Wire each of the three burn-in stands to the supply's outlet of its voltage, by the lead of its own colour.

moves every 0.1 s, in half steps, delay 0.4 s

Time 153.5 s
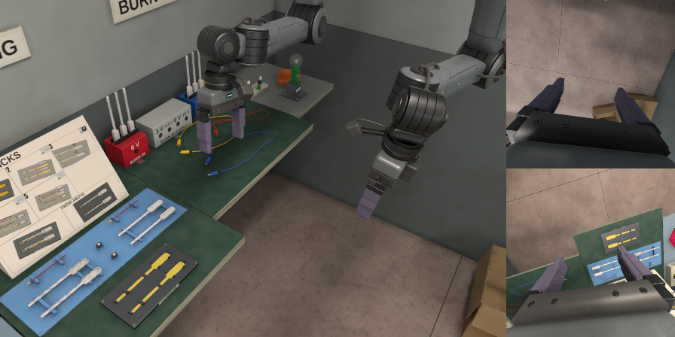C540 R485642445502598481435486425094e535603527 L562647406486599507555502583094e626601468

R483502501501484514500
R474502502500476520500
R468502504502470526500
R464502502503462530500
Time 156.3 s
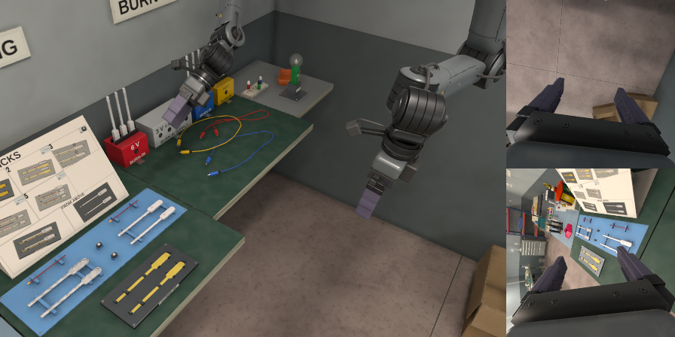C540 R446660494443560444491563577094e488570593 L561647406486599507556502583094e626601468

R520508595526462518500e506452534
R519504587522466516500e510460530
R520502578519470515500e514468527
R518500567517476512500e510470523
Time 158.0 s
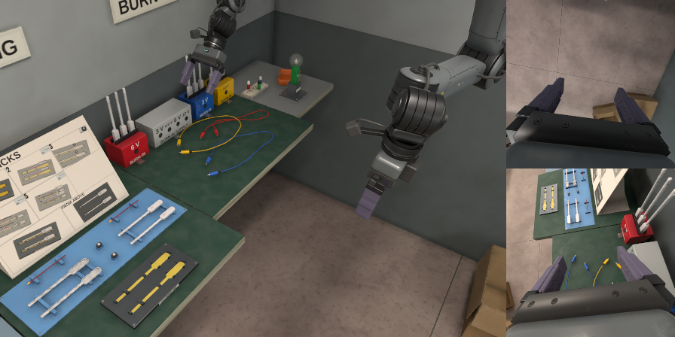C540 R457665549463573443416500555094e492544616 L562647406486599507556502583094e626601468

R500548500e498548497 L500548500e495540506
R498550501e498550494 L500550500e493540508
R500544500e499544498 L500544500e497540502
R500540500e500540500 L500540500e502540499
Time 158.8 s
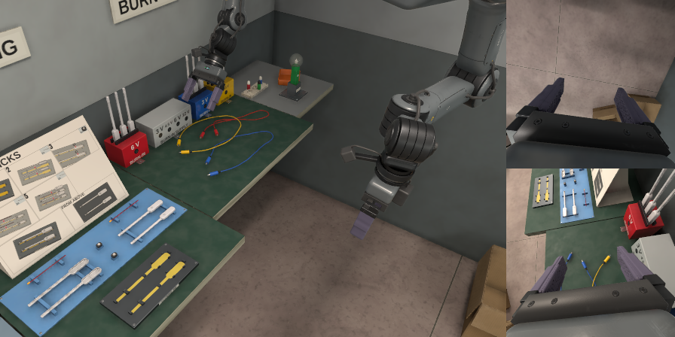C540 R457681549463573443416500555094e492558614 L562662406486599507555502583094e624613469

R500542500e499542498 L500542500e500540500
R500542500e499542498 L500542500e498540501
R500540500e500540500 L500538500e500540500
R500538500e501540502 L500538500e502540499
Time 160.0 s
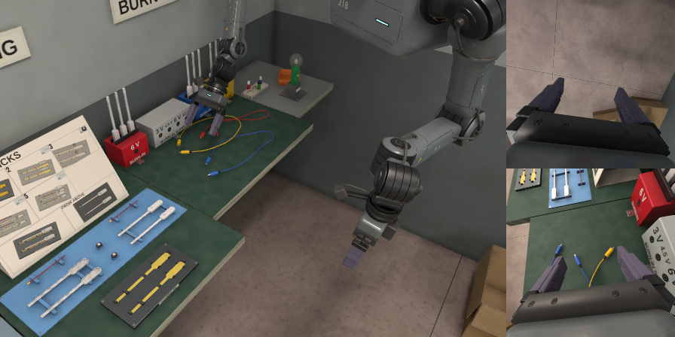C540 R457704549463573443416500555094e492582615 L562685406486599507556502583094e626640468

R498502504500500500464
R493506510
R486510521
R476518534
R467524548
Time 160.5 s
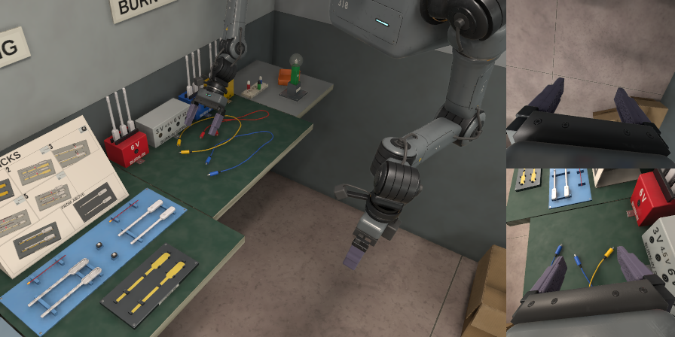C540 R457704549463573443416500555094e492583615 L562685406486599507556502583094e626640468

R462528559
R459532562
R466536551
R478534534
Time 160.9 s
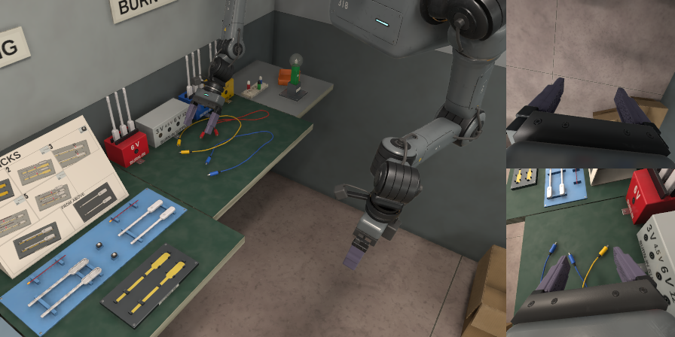C540 R453706554463573443416500555074e492584615 L561685406486599507556502583094e626640468

R489526516
R495518506
hold
hold
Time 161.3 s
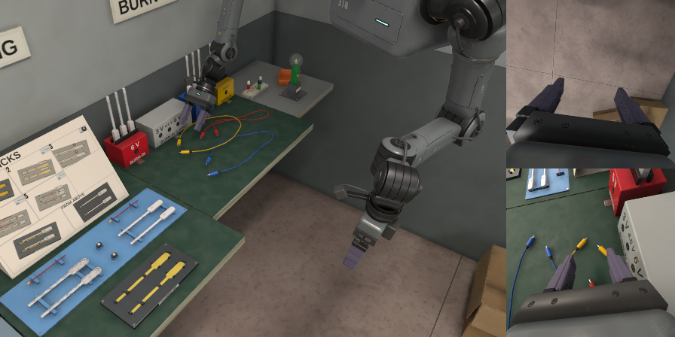C540 R445713566463573443416500555058e491589612 L561686406486599507556502583094e626640468

R486514485498502501500
R475532474
R476540468
R482538476
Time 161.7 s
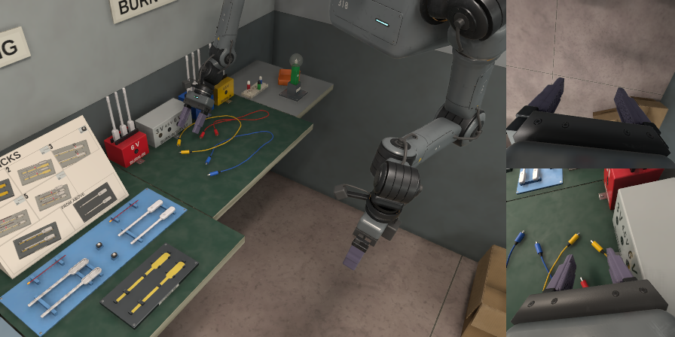C540 R444717569463573443416500555058e491593610 L561685406486599507556502583094e626640468

R488528484
R494516492
R498508497
hold
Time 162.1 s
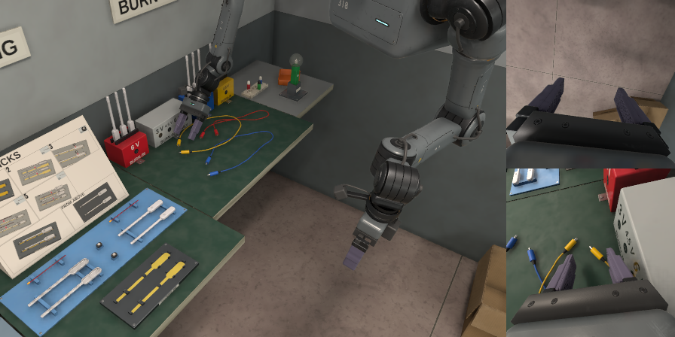C540 R440723564462573443417500556058e490600605 L561685405486599507556502583094e626640468

hold
R500500500500500500460
R500500500500500500460
R500500500500500500460
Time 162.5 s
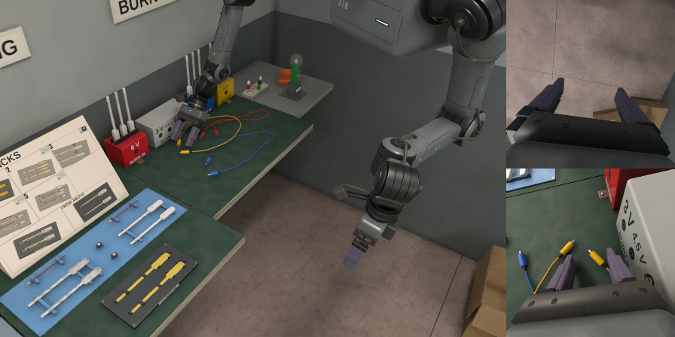C540 R438727562462573443417500556058e490604601 L562686406486599507556502583094e626640468

hold
hold
R501500502500500500460
R501500502500500500465
hold
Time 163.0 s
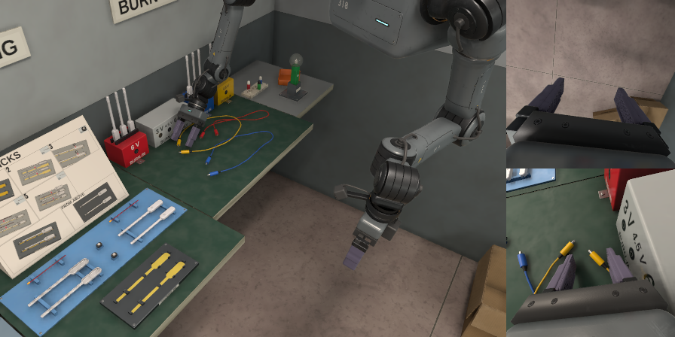C540 R438727562462573443417500556058e490604601 L561686406486599507556502583094e626640468

hold
hold
hold
hold
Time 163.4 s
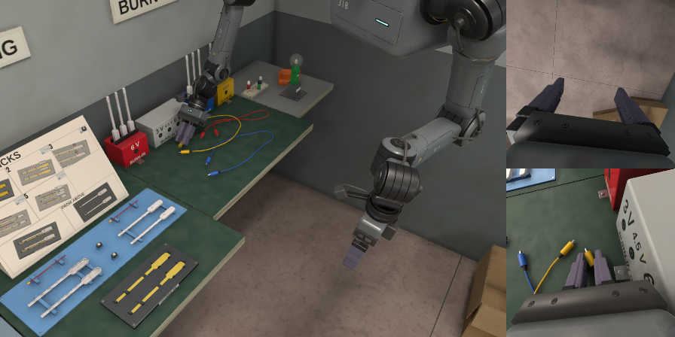C540 R438727562462573443417500556018e490604601 L561686406486599507556502583094e626640468

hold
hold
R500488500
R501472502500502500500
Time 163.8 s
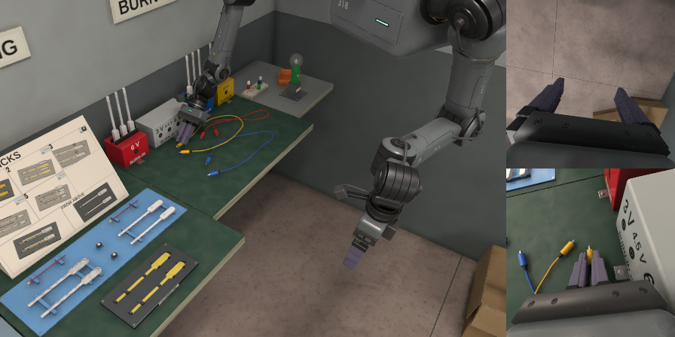C540 R438727562462573443417500556011e490604601 L561686406486599507556502583094e626640468

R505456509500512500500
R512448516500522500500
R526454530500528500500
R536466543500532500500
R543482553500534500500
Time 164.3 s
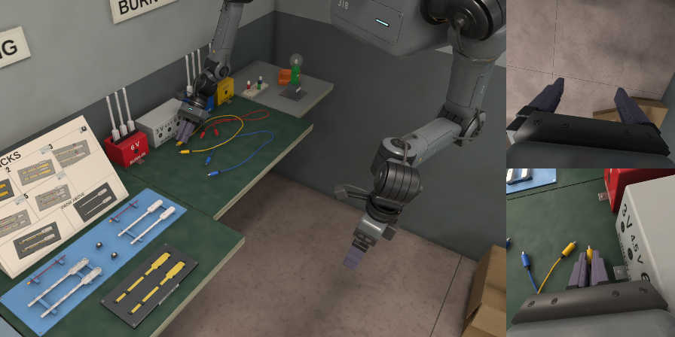C540 R438724562461573443417500556011e490601603 L562686405486599507556502583094e626640468

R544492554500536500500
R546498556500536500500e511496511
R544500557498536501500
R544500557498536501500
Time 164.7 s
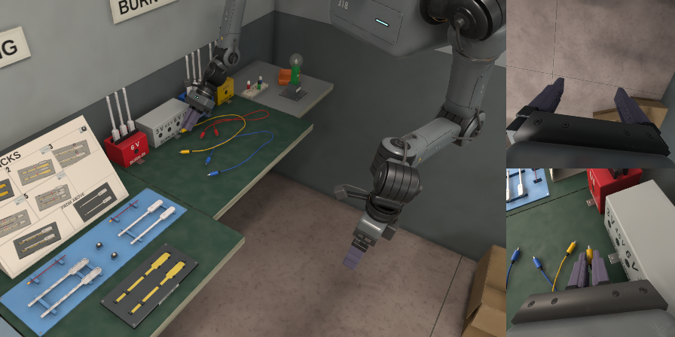C540 R443714569451573453431500572012e493590613 L561686406486599507556502583094e626640468

R547502557500536500500
R546502556500534500500
R543502555500534500500
R544500557500536500500
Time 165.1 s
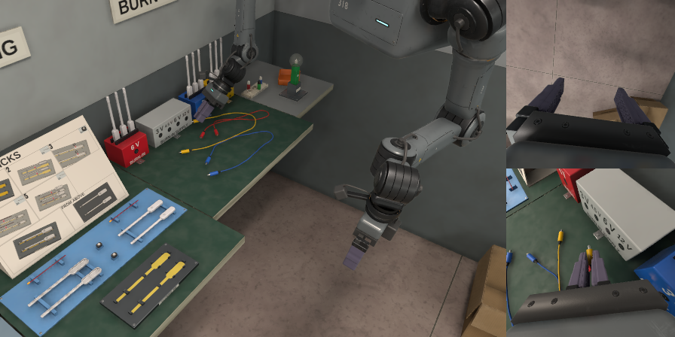C540 R453713581439573468453500588011e496589616 L561686406486599507555502583094e626640468

R546500556500536500500
R546502556500536500500
R544502557500536500500
R544500557500536500500
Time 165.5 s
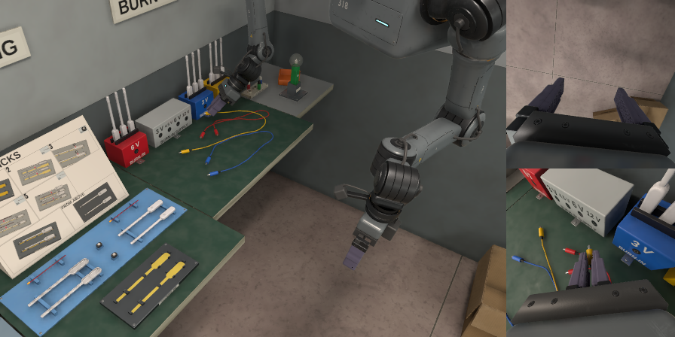C540 R463713594433573485478500598011e500590618 L561686406486599507556502583094e626640468

R544500557500534500500
R546500556502534499500
R544500557502536499500
R541502559500536500500
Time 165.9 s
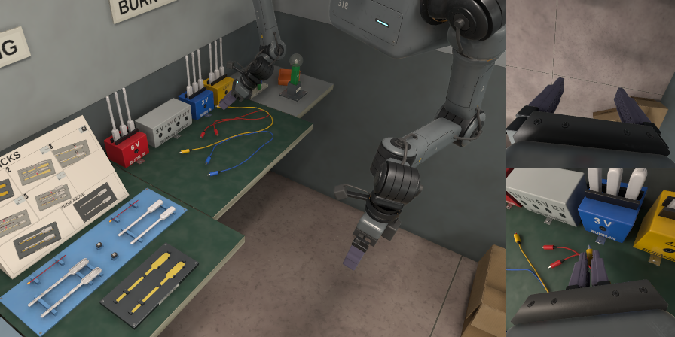C540 R473714607432573504506501600011e502591619 L561686406486599507556502583094e626640468

R535506559500534500500
R523512553500530500500
R507516542500524500500
R495514529502516499500
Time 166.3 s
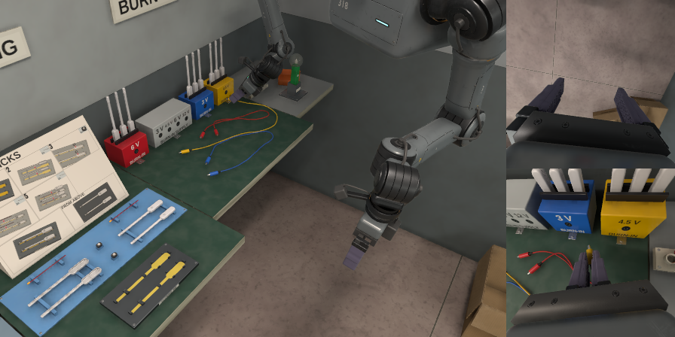C540 R483714619436573522533500594011e505591620 L561686406486599507556502583094e626640468

R492512516502508499500
R493506508500504500500
R498502501
hold
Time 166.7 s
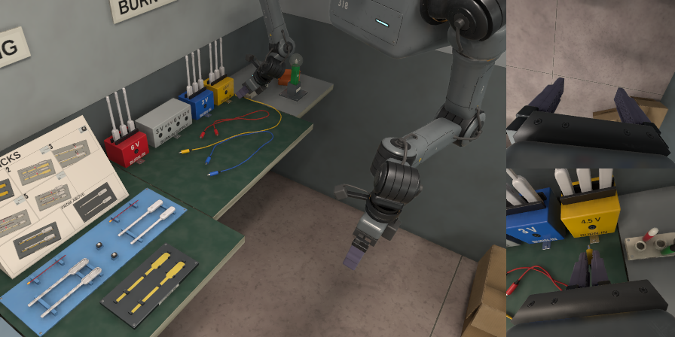C540 R488716631442573536553501585011e506592621 L561686406486599507556502583094e626640468

hold
hold
R485502509
R471504518
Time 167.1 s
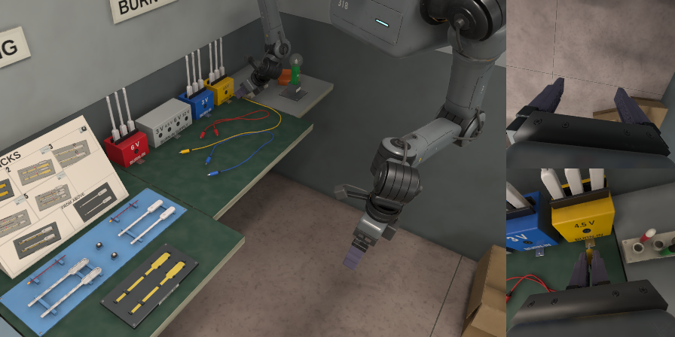C540 R487718633444573539557500582011e505592621 L561686406486599507556502583094e626640468

R467502520
R475500517
R483500513
R484498512
R481496512
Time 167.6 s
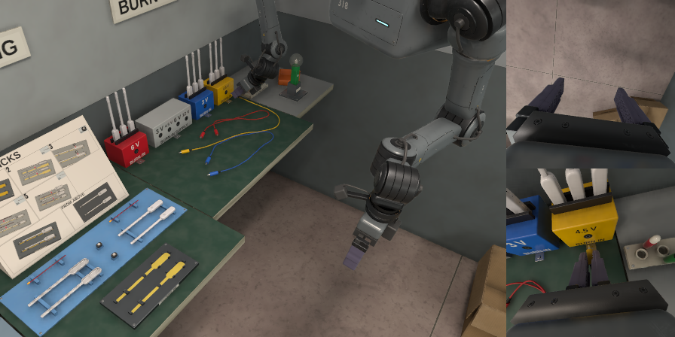C540 R483718636444573539557500582011e505591621 L561686406486599507556502583094e626640468

R474494515
R467492520
R461488525
hold
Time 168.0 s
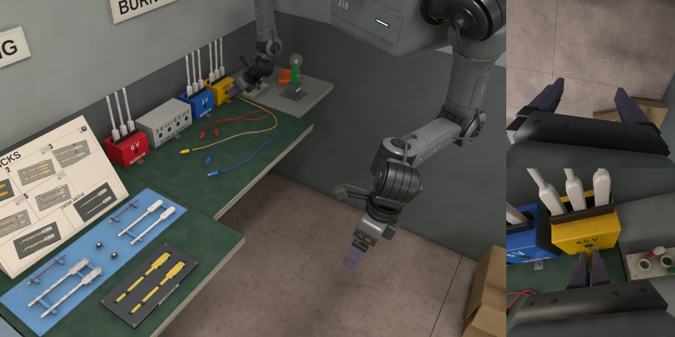C540 R480718638444574538557500582011e505590621 L562686405486599507556502583094e626640468

R464486522
hold
hold
R463486524
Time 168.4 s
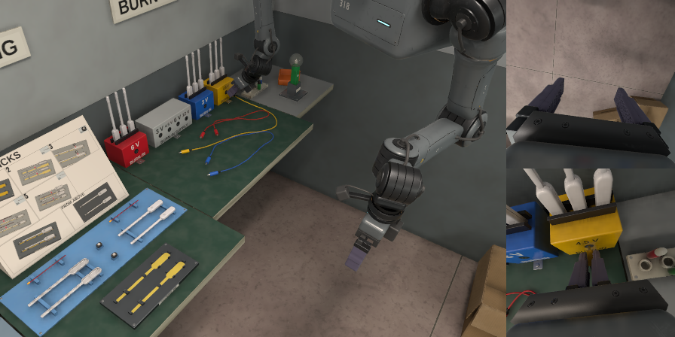C540 R479719639446576537557500582011e504588621 L563685405486599507556502583094e626640468

R457484526
R458484525
hold
hold
R480490510
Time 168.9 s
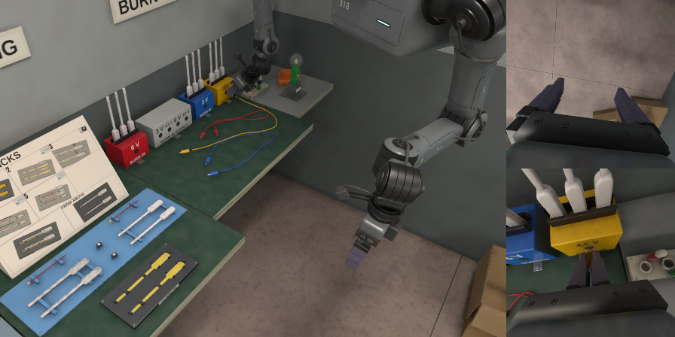C540 R478719639446576537557500582011e504588621 L562685405486599507556502583094e626640468

R499496498
R530508480e501530489
R558524460
R554538461
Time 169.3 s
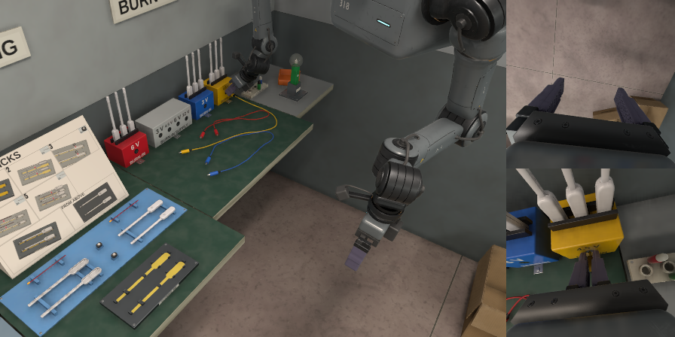C540 R477718640446576537557500582011e504587622 L562685405486599507556502583094e626640468

R531538481
R509526495
R503516498500500500515
R502508499
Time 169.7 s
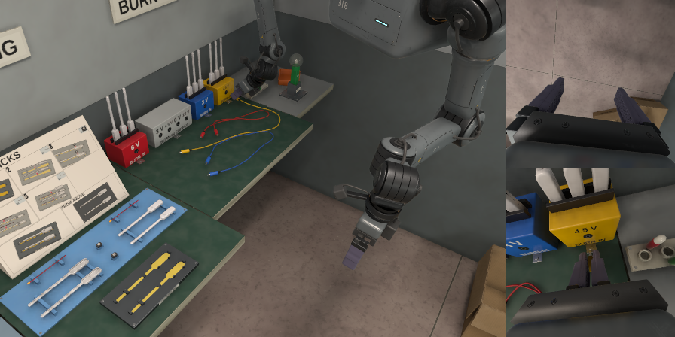C540 R485722634444573538557500582011e504593620 L561686406486599507555502583094e626640468

hold
hold
hold
hold
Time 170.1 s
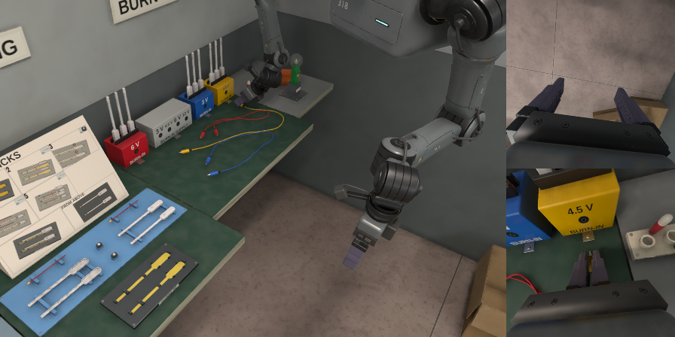C540 R487726633443573539557501582011e506600617 L561686406486599507556502583094e626640468

hold
R504500499500496500500
R509500498500492500500
R510500497500492500500
R506500498
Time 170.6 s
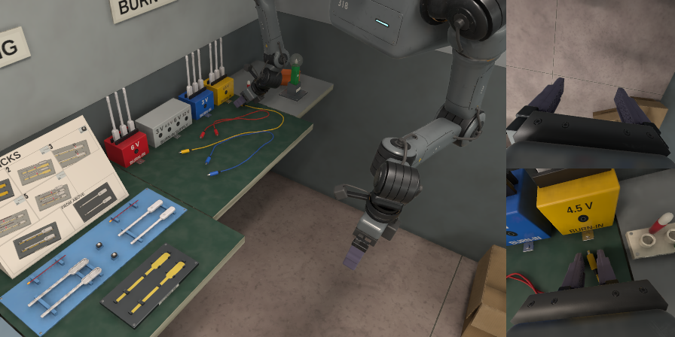C540 R487727633443573539557500582026e506600617 L561686406486599507556502583094e626640468

R503500500500498500500
hold
hold
R500500500500500500474
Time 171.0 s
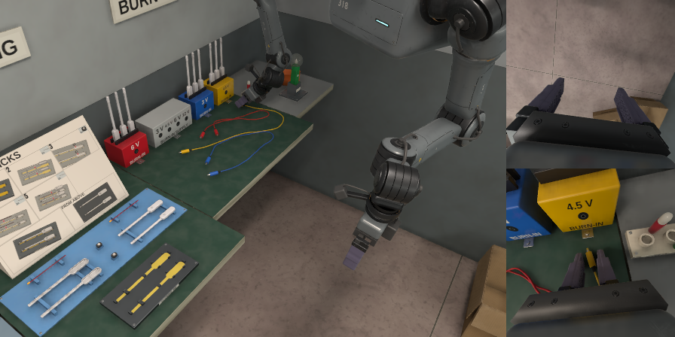C540 R489727633442573536553500585026e507601617 L562686406486599507556502583094e626640468

hold
hold
hold
hold
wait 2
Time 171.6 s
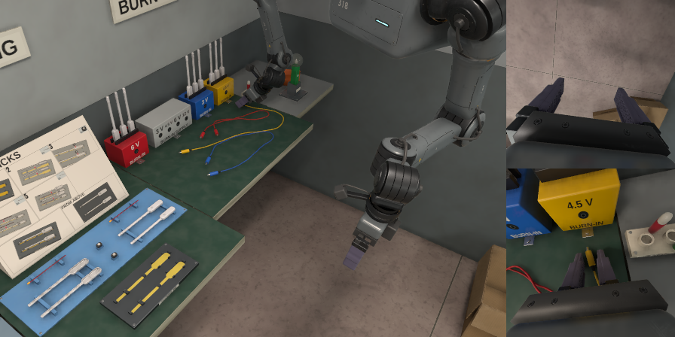C540 R489727633442573536552500585026e507601617 L561686406486599507556502583094e626640468

hold
hold
hold
R497484500500502500500
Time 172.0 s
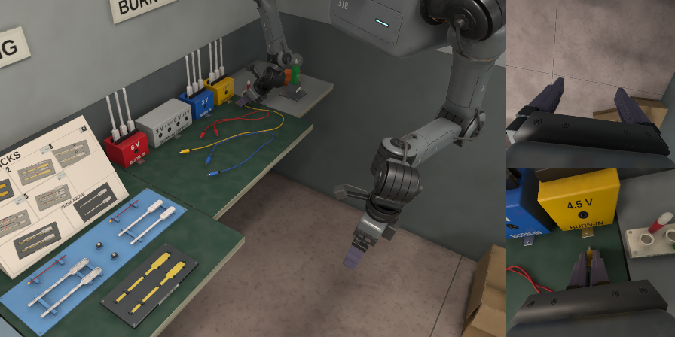C540 R489727633442573536552500585011e507601617 L561686406486599507556502583094e626640468

R494468502500504500500
R485462509500504500500
R479464511500506500500
R479476509
R483492508500504500500
R494500505
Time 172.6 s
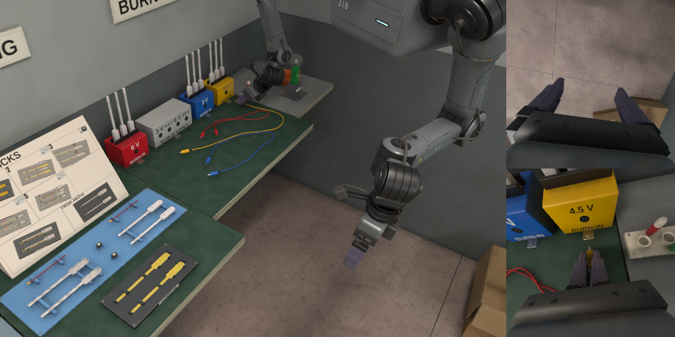C540 R489723633442573537554500584011e506598618 L562686405486599507556502583094e626640468

hold
hold
R486500511
R473500518
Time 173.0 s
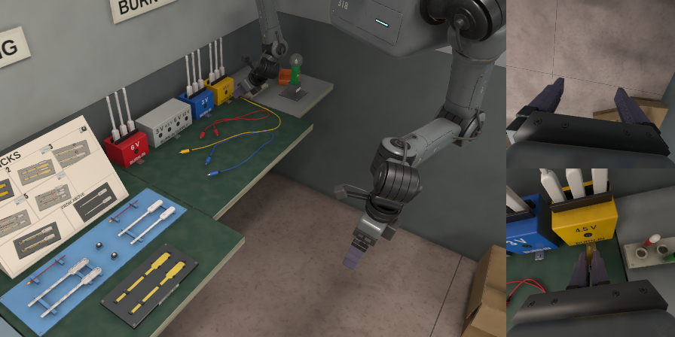C540 R484718635444573539557500582011e505592620 L561686406486599507556502583094e626640468

R475500517
R484500512
R488500507
R488500507
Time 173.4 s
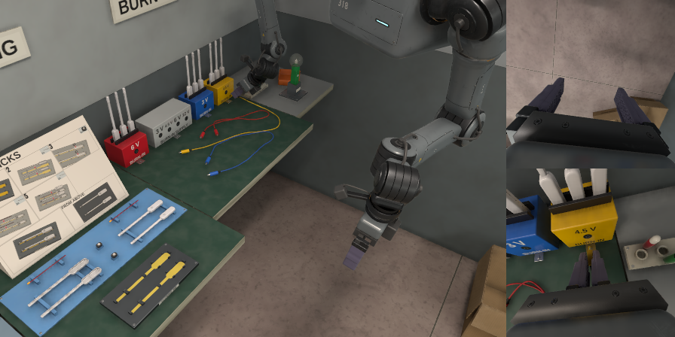C540 R483718636444573539557500582011e504591620 L562686405486599507556502583094e626640468

R488498507
hold
hold
hold
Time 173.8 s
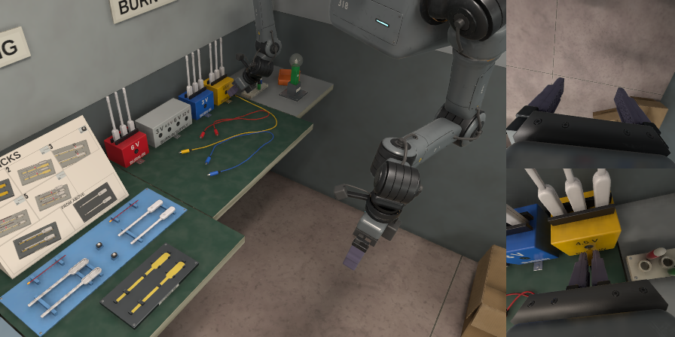C540 R479719639444573539557500582011e504590621 L562686405486599507556502583094e626640468

R485496509501500502500
R478494514
R471490518
R467488520
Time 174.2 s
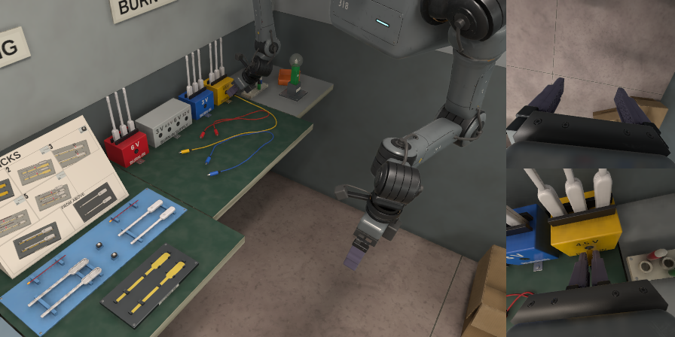C540 R479719639444574538557500582011e504590621 L562686405486599507556502583094e626640468

R467488520
R469490519
hold
hold
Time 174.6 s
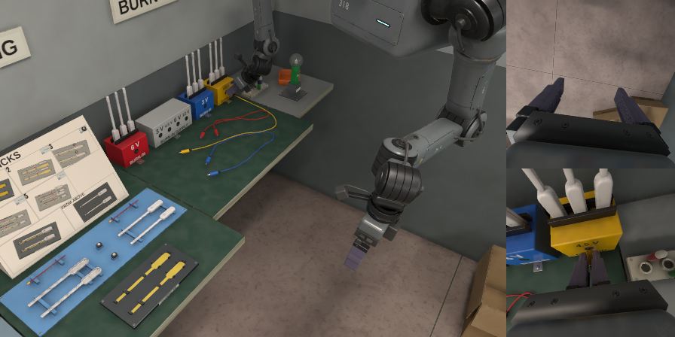C540 R478719639446575538557500582011e504588621 L562685405486599507556502583094e626640468

R489496506
R502500499
R505500496
hold
